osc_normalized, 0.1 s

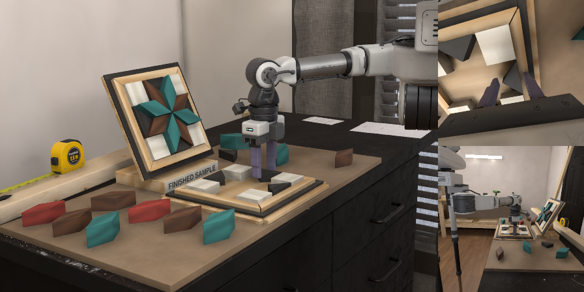R 629 -54 51, 1 0 -100, -1 -100 0, 51. Base. Camera -95 1076 460, 58 -77 -25, -80 -59 -4

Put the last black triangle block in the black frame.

[0.020, -0.014, 0.057, 0.000, 0.000, -0.028, 0.07, 0.000, 0.000, 0.000]
